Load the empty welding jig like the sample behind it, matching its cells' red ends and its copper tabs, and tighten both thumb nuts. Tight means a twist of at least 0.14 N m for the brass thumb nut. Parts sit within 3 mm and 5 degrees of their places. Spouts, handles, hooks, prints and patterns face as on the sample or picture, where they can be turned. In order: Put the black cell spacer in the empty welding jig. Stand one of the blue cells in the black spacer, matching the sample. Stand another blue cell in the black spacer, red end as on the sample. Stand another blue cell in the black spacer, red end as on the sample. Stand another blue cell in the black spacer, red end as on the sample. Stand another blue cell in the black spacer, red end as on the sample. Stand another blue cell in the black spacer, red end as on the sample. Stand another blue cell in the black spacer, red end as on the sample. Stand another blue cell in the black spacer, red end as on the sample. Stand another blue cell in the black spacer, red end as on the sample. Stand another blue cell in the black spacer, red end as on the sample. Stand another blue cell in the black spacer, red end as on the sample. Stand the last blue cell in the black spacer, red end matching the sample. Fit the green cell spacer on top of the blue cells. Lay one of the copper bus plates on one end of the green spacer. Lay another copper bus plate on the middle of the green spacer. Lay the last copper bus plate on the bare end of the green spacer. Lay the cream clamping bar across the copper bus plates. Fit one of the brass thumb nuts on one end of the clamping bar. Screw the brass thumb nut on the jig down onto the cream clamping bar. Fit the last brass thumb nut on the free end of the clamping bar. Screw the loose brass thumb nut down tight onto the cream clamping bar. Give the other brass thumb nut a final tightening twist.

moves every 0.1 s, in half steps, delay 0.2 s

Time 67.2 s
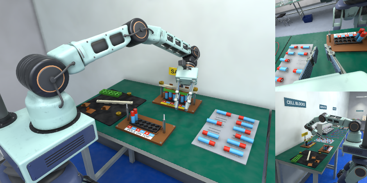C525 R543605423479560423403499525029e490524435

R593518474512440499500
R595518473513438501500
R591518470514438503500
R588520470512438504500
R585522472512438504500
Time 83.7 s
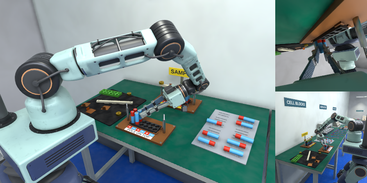C525 R497613429410541484518501402016e515527390

R500498500
R508492502
R518486502501502497500
R534484501502506489500
R552482499504510478506
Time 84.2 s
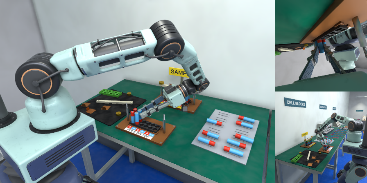C525 R498612429410541484518501402023e515527390

R574486496504516466500
R590490495503520457500
R597492493502522453500
R597494493502522453500
R597498493499522452500
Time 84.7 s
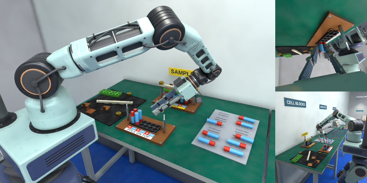C525 R514608429421562495506501400029e514516384

R598500495497522452500
R596498496494524451500
R598500495492524452500
R597502498490522453500
R597504498488522453500
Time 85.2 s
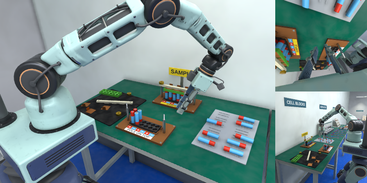C525 R541608427457590507485501401029e508501379

R598502499487522451500
R598504499484522451500
R597508500480524453500
R595510501479524454500
R596510503477522455500
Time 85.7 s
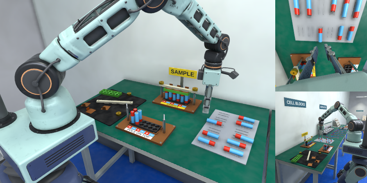C525 R568608427500600501464501407029e503493387

R595512501475522456500
R595514501474524457500
R589516503473522460500
R570518504475518466500
R545520503482514476500
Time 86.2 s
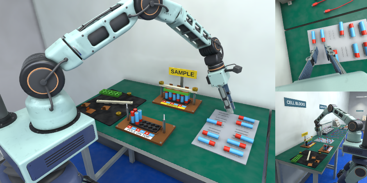C525 R597612427539588473442500418029e501509413

R524520503488508486500
R508518502
R500510500498500497500
hold
hold
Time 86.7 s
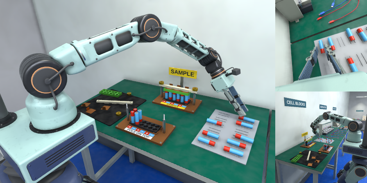C525 R605616427548578459436500424029e502522420

hold
hold
R500510500
R500520500
R500522500
R500516500
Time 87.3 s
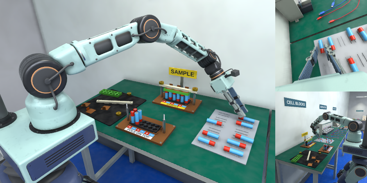C525 R605618427549577459436500424029e502523421

R500510500
R500508500
hold
hold
R500500500500498500471
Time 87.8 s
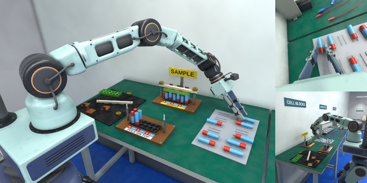C525 R605622427549577459435500424029e502526421

hold
hold
hold
hold
hold
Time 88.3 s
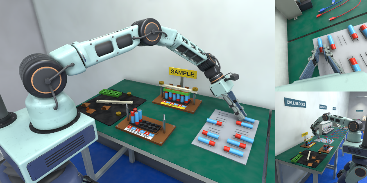C525 R605622427549577459436500423017e502525421

hold
hold
R500490500501500502500
R497478499502500503500
R486460497507498507500
R469448497512496514500
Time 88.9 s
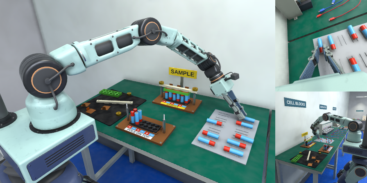C525 R605620427549578460436500423016e502525421

R442442493519494525500
R416444489525490534500
R398450489527488537500
R390460490526490538500
R385470490525490541500
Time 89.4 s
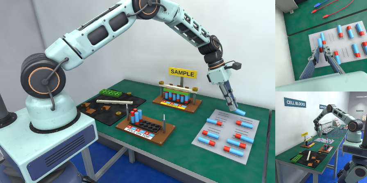C525 R591606426534591477442501419016e500502410

R382476490523488542500
R382482490522490540500
R382488490522490540500
R381492491523490542500
R382494490523490542500
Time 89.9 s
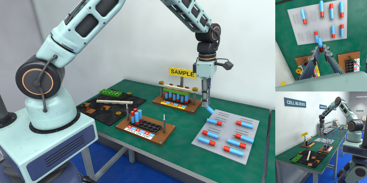C525 R559599423502600499450501414016e495482388

R381498491521488542500
R382502492519488543500
R382508492518488545500
R386512492518490545500
R387518494520490547500
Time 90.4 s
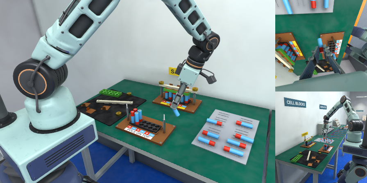C525 R527598420465592516459501409016e493479372

R396524495518488545500
R417530498514490539500
R441532501510494529500
R468528502507496517500
R486520500503498508500
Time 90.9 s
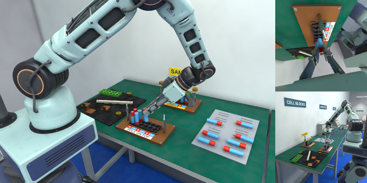C525 R501604419431569524468501405016e502490363

hold
R500502500
hold
hold
R500500500
hold
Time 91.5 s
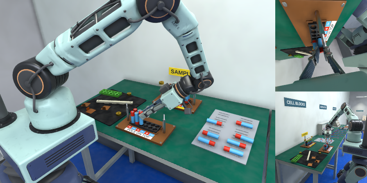C525 R498608419427564524469501405016e506497363

hold
R500502500
R500506500
R501508502
R501510502
R500510500
R500512500
R498508501
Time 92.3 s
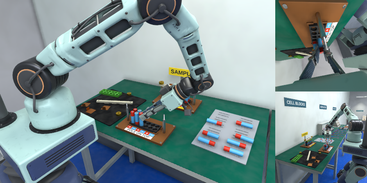C525 R498610419427564524469501405016e507498363

R500504500
R500502500
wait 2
R500502500499498498510
R500502500499498498506
R500502500500500500500
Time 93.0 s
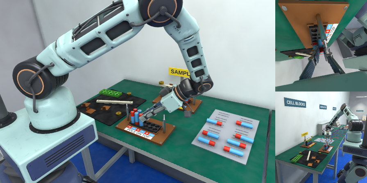C525 R498611419427564524469501405016e508499363

hold
R502494499
R504484499
R511470498499502498500
R517454493498504494500
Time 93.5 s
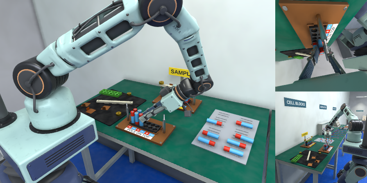C525 R498610419427564524469501405023e507498363

R532440483494504484506
R550428471491506475500
R566436463488508467500
R580456454487508463500
R588480451484508462500
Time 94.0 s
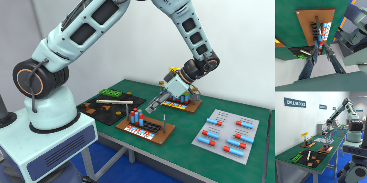C525 R509594413442578523464501407029e495481362

R591498449482510462500
R591512449480510460500
R593524448480508460500
R591532449482508462500
R589538450482510462500
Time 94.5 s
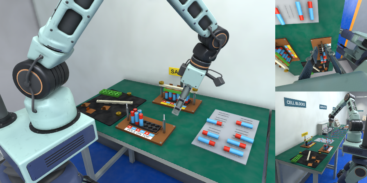C525 R532593401473595513457500410029e487474363

R588544451479510461500
R584548453479510461500
R583552454476510461500
R581554455476510461500
R569550463477508465500
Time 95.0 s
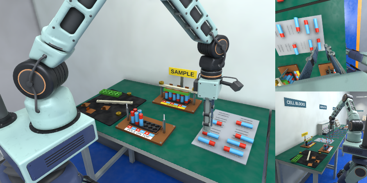C525 R556604387508600496449501414029e488474368

R552542473480506470500
R532530486486504478500
R513522494491504487500
R503516498496502493500
hold
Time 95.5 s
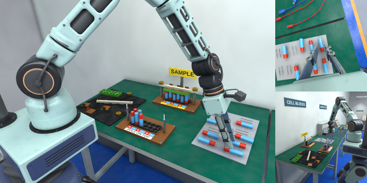C525 R570615379532592479444501417029e493481387

hold
hold
hold
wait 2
R498510501
R498520501
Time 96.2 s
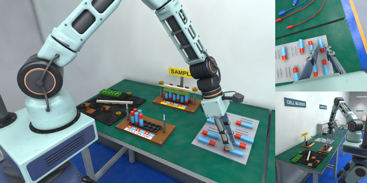C525 R570616379533592478443500418029e494483391

R498522501
R500516500
R499510498
R499506498
R500504500
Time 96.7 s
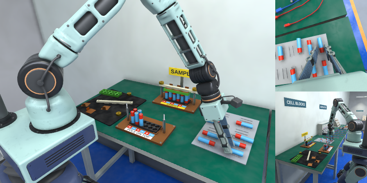C525 R570621379533592478443500418029e495485393

hold
hold
R500498500500500500471
hold
R500500500
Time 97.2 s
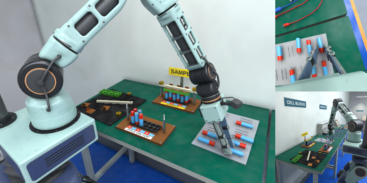C525 R570621379533592478443500418029e496486393

hold
hold
hold
hold
hold
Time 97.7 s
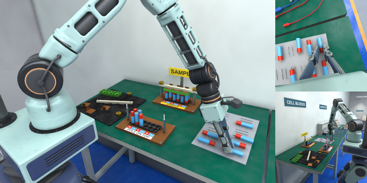C525 R570621379533592477443500418016e496486393

R500490500501500502500
R501478502503498505500
R503466512508494512500
R502456525514488522500
R493450543521480534500e507494399
R482450560526474545500
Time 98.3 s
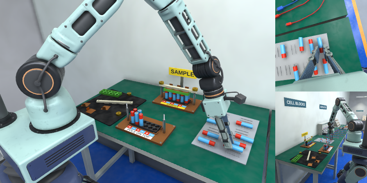C525 R570616381528594482446500416016e495483386

R467458573526470553500
R451468574523472552500
R435474572520472552500
R424478570518472553500
R418486565514474553500
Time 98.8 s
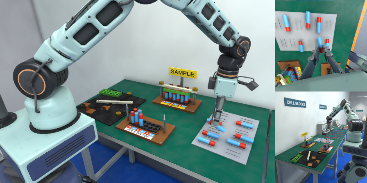C525 R562604398487599504468500405016e501488367

R410492563511474553500
R400498560507476550500
R396500553505476550500
R394504547503476548500
R393508545501478548500
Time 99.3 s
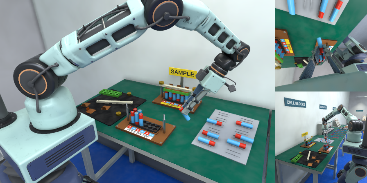C525 R537601415442581505492500400016e510502372

R390514537497478545500
R396520531497478543500
R414526522497482536500
R436528512496488527500
R465524505497494514500
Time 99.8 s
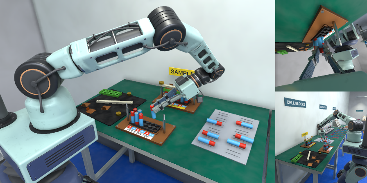C525 R508605425414550489514501401016e515518384

R484518501499498506500
R494510499
hold
hold
hold
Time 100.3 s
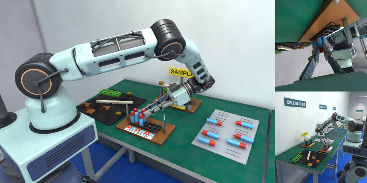C525 R501609426410541484518501402016e516527388

hold
R500502500
R500504500
R500508500
R500510500
R500512500
R500512500
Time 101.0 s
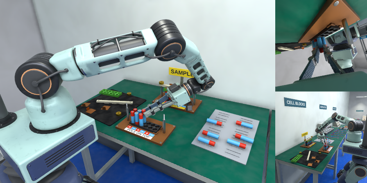C525 R501610426410541484518501402016e516527388

R500508500
hold
hold
R500502500500500500510
R500502500500500500506
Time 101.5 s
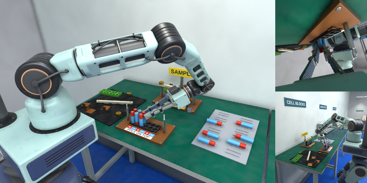C525 R501612426410541484518501402016e516529388

hold
hold
R504496499
R511490502501502497500
R520484501502504489500
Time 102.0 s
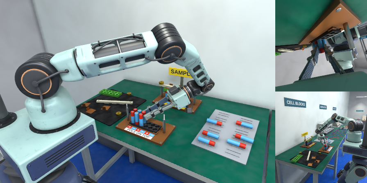C525 R501613426410541484518501402023e516529388

R529484500504508478500
R539486498504514466506
R554486498503520455500
R564488495503522447500
R567490496501522444500
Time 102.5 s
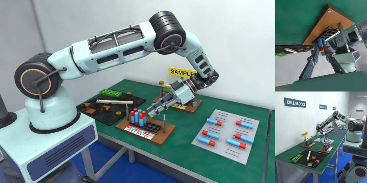C525 R508609426417555491512501401024e515519384

R567494496498522443500
R570496497497524442500
R572500495495524443500
R570502497492522445500
R569504499488522446500
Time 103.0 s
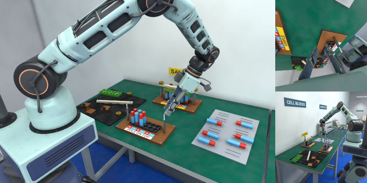C525 R526607425455589505490500401029e504492376

R569504499487522444500
R570506501484522443500
R569508502482522447500
R567510503479524447500
R566512502476524446500
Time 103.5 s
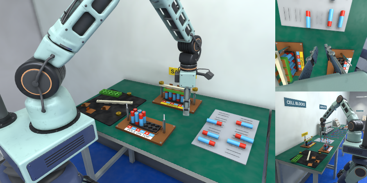C525 R545609424506600498469500405029e491478386

R563514504474522447500
R562516507470522448500
R552516506472520454500
R538516506477516462500
R523516502482512473500
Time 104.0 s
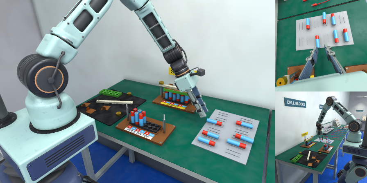C525 R562613424547584472449500414029e479486421

R511516502487506484500
R503512501
hold
hold
hold
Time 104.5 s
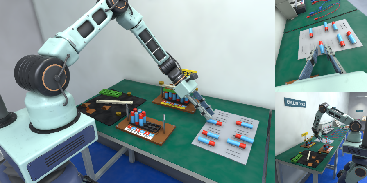C525 R568617425559568456441500419029e473501438

hold
hold
R502510499
R502520499
R500522500
R501516502501500497500
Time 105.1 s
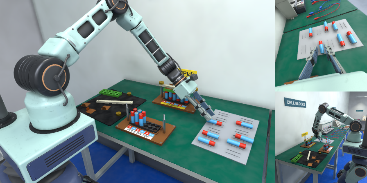C525 R568619425559568456441499419029e473502439

R500510500
R500508500500500500500
hold
hold
R498500501500500500471
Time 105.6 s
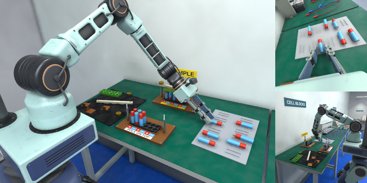C525 R568622425560567456441500419029e474506440

hold
R500500500
hold
hold
hold
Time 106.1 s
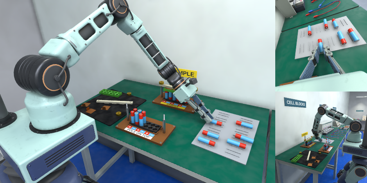C525 R568622425560567456441500419017e474506441

hold
hold
R500490500501500502500
R497480499503498505500
R488470496508498512500
R474462493514496522500
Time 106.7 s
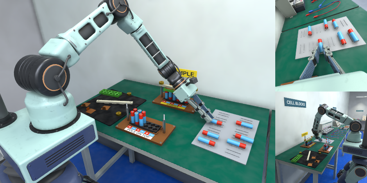C525 R568621425559568457441500419016e474505440

R454454490521492532500
R438450486526490538500
R426448487529490543500
R422450487527490544500
R422452487526490545500
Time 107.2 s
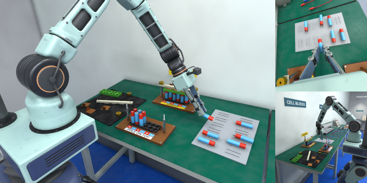C525 R556609423542587474447500415016e477483420

R419456487526490545500
R417462488525490548500
R415466487523490549500
R416472489523490549500
R416482489525490551500
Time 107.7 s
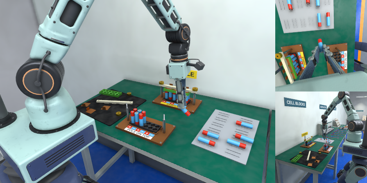C525 R535597419504600498455500411016e478468386

R416492489523488552500
R420506491521488553500
R423524494521490553500
R432542495519490550500
R452552496513492537500
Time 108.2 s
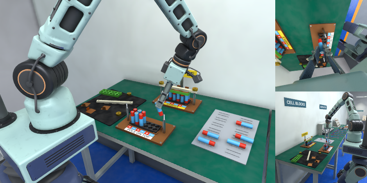C525 R512594416458589516465500406016e485471370

R469554501507496522500
R484540501504498509500
R493524500
R499508498500500500500
R500502500
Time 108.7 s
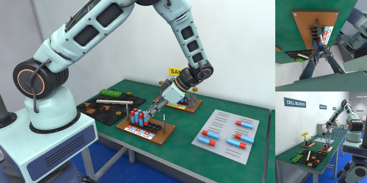C525 R503606416437574521469501405016e501488365

hold
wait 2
R500502500
R498504501
R498508501
R500510500
